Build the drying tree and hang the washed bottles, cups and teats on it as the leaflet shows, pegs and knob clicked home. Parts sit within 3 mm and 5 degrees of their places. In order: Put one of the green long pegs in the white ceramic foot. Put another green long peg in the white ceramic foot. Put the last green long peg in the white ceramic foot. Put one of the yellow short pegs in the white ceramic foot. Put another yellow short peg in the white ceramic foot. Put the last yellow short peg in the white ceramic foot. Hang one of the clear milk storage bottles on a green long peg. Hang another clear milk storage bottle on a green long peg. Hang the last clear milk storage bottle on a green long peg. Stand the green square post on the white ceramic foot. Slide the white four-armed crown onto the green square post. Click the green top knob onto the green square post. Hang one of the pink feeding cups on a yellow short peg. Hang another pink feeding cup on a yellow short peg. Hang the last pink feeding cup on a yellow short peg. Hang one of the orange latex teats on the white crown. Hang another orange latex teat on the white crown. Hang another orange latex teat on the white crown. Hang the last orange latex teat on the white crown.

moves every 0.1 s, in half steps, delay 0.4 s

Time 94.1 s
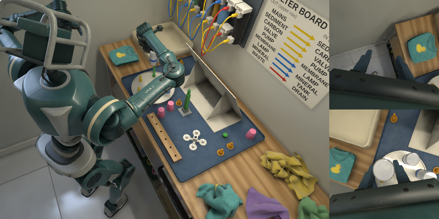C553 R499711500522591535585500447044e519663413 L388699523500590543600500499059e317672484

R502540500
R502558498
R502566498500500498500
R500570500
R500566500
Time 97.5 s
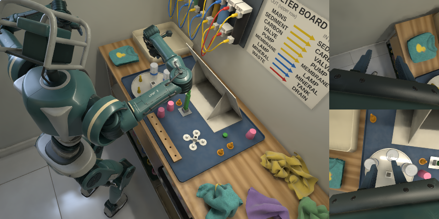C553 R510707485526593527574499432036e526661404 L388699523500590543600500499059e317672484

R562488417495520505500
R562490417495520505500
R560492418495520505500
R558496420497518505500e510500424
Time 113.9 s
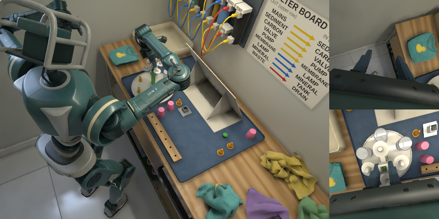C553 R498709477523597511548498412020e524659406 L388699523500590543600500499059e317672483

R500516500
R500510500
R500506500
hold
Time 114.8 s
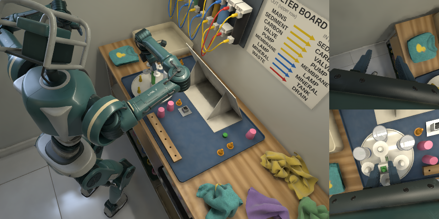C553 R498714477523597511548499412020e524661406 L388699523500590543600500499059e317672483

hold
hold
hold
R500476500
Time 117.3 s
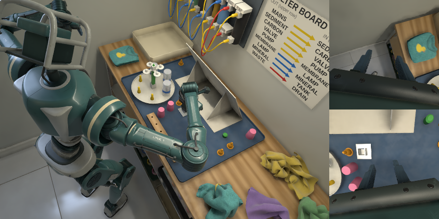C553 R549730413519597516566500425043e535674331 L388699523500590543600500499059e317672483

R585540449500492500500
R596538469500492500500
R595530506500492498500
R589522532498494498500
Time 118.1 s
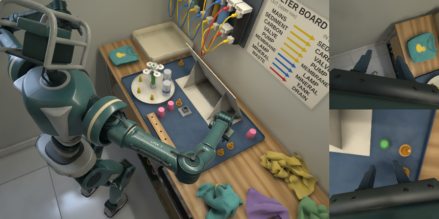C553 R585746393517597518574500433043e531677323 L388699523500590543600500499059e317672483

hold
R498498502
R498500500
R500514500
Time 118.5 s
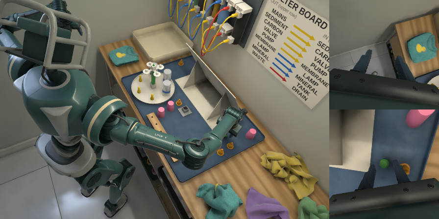C553 R593748400516597518575500434043e537677335 L388699523500590543600500499059e317672483

R502530502500502500500
R500534502
R500528502
R500516500
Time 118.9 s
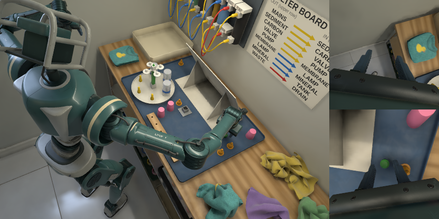C553 R593748400516597519575500434043e537677335 L388699523500590543600500499059e317672483

R500506500
hold
R500500500500500500471
hold
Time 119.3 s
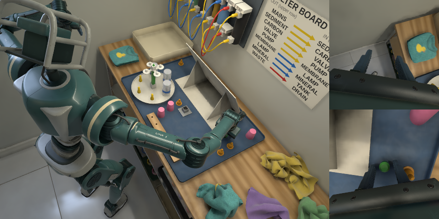C553 R593754400516597518575500433043e537678337 L388699523500590543600500499059e317672483

hold
hold
hold
hold
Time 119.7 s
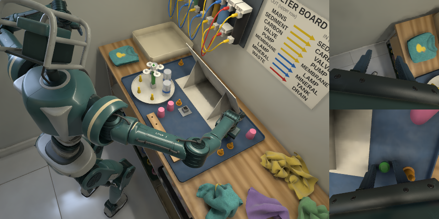C553 R593754400516597518575500433036e537678337 L388699523500590543600500499059e317672483

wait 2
R497480497
R492456491
R484430481
R476416473
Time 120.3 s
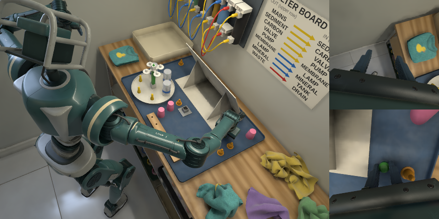C553 R593754400516597518575500433024e537678337 L388699523500590543600500499059e317672483

R469410468
R465406471
R456410485
R444418504
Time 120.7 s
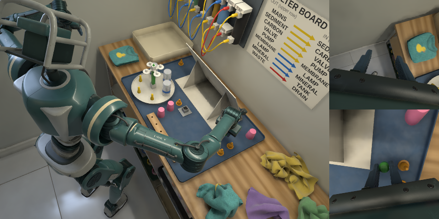C553 R591743397516597519575500434024e535677332 L388699523500590543600500499059e317672483

R434434526
R427450549
R424468565500500500500
R424480574
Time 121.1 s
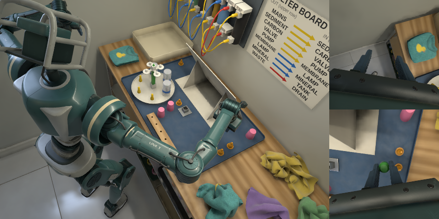C553 R582724393517597519575500434024e531675322 L388699523500590543600500499059e317672483

R426486575
R427488577e522480555
R427490577e521474561
R427488577
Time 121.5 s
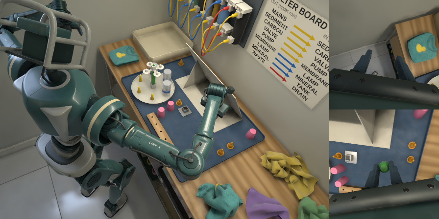C553 R564714406517597518575499433024e533673325 L388699523500590543600500499059e317672483

R429490577
R429490577
R427490577
R428488575
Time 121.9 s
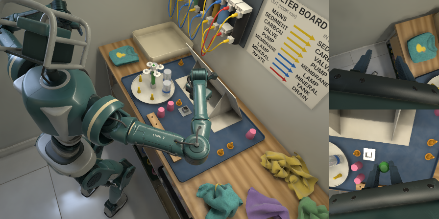C553 R551711420517597518575499433024e536670335 L388699523500590543600500499059e317672483

R429488577e499474590
R429490577e493472590
R429488577
R426488575
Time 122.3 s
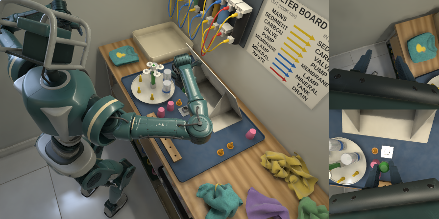C553 R533709439518597517575498433024e540665357 L388699523500590543600500499059e317672484

R427490577
R428490575
R430488574
R435488569
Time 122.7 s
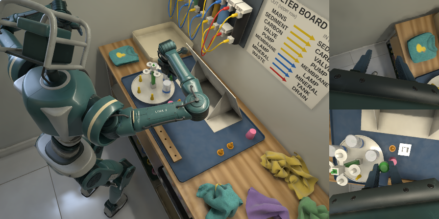C553 R520706454518597517575498433024e539661372 L388699523500590543600500499059e317672484

R448492554502500500500
R465496536
R482498520
hold
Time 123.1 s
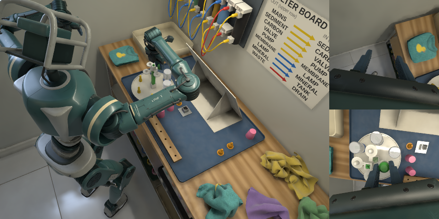C553 R505704470518597517575498433024e532658393 L388699523500590543600500499059e317672484

hold
hold
R500504498
R499510496
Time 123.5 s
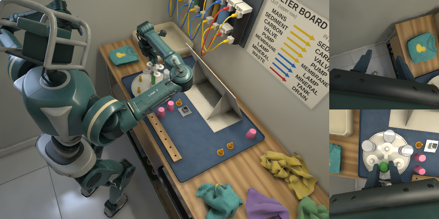C553 R498703477518597518574498433024e526657403 L388699523500590543600500499059e317672484

R500514498
R500516500
R500516500
R500514500
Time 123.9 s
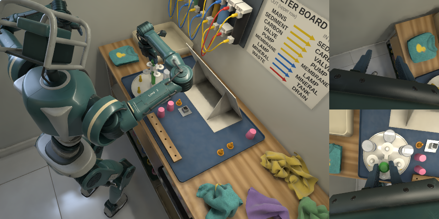C553 R498704477518597518575499433024e526657402 L388699523500590543600500499059e317672484

R500516500
R500518498
R500522498
R502526500e502506500
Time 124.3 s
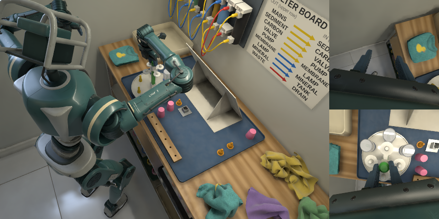C553 R498707477518597518574498433024e526658403 L388699523500590543600500499059e317672484

R502526500e500502500
Re502508500
R502526500497500503500
hold
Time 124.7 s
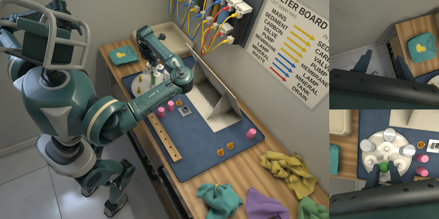C553 R498708476519596519574499433024e526659402 L387699522500590543600500499059e317672484

R502524500
R502516498
R502506498496500501513
R500504500
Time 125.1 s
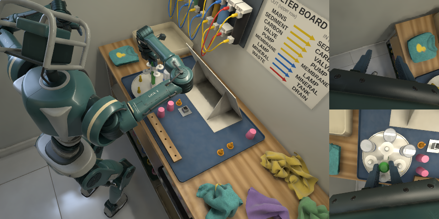C553 R498708477518596519575499433024e526658402 L387699522500590543600500499059e317672484

hold
hold
hold
hold
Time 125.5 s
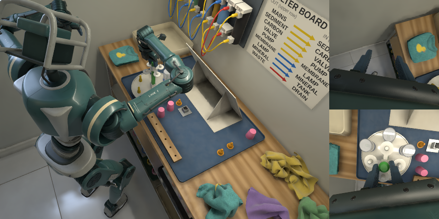C553 R498708476518597518575498433031e526658402 L388699523500590543600500499059e317672484

hold
R500480498
R498462490500502502500
R493454467502506502500
R493462438500512500518
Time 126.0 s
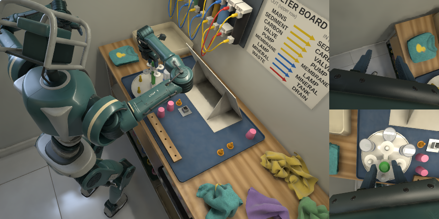C553 R498708476518597518575498433037e526658402 L388699523500590543600500499059e317672484

R502498424500514500500
R514536421500514500500
R523564427498514500500
R526572433498514500500
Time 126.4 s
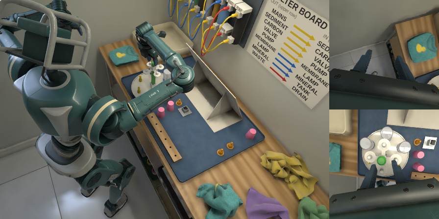C553 R497700469518597518571499430041e528654398 L388699523500590543600500499059e317672484

R524576433498514500500e525528445
R525574435500514500500
R525574437500514500500
R525576437498514500500
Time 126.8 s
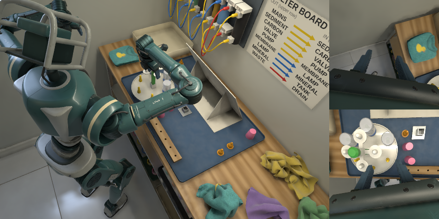C553 R500709455520597516565499424055e533657388 L388699523500590543600500499059e317672484

R526574439498514500500
R525566444500514500500
R517552455500510500500
R512536469500506500500
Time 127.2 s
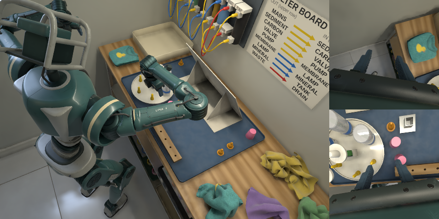C553 R506725441522597514556499417055e538665376 L388699523500590543600500499059e317672484

R505518487
R501506496
hold
hold
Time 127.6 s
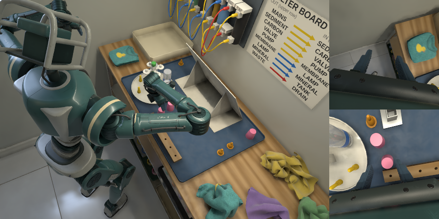C553 R510739430523597512548499412055e541673364 L388699523500590543600500499059e317672484

R502518502
R503536503
R503544503
R500538502e500510508
R500522500
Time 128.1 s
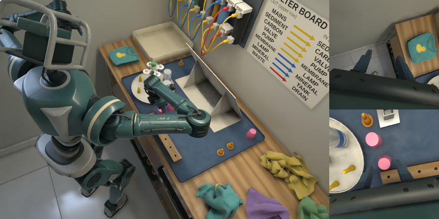C553 R511740429523597511548499412055e541673363 L388699523500590543600500499059e317672484

R500506500500502500500
hold
R500500500500500500471
hold
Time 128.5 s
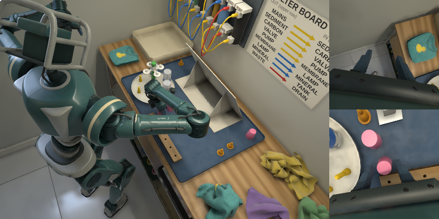C553 R511748430523597511548499412055e541676365 L388699523500590543600500499059e317672484

hold
hold
hold
hold
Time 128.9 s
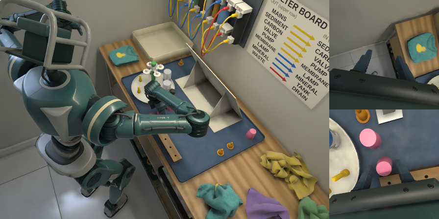C553 R511749430523597511547499412053e541677365 L388699523500590543600500499059e317672484

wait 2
R500480502500498500500
R497460507500492500500
R488442521500482500500
R477434538500474500500
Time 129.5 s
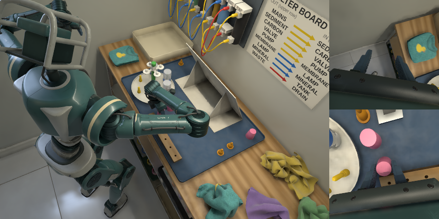C553 R511749430523597511548499412036e541677365 L388699523500590543600500499059e317672484

R469438558498468500500
R462450572500466500500e486466568
R457464577500468500500e483472573
R460476572500470500500
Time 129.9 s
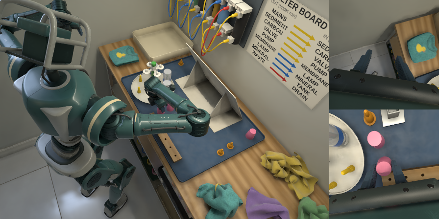C553 R510741432522597513554499416036e541673365 L388699523500590543600500499059e317672484

R471496553500476500500
R482512532502486500500
R491512514502494500500
hold
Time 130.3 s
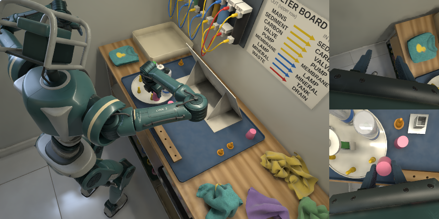C553 R502730446519597517572498431036e538667379 L388699523500590543600500499059e317672484

hold
hold
R502516500
R502534500
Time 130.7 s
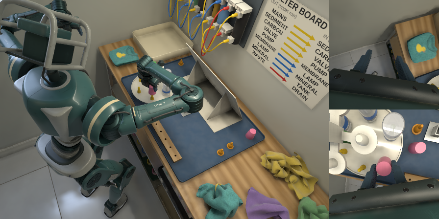C553 R498730454516597519580498440036e536667386 L388699523500590543600500499059e317672484

R500548500
R500552500
R500544500
R500530498
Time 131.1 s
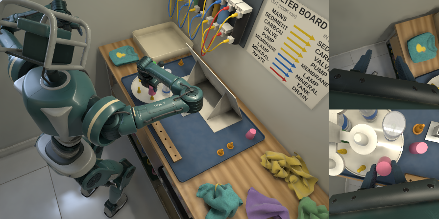C553 R498733454517597519580498440036e536668386 L388699523500590543600500499059e317672484

R500518498
R500512500
hold
R500502500
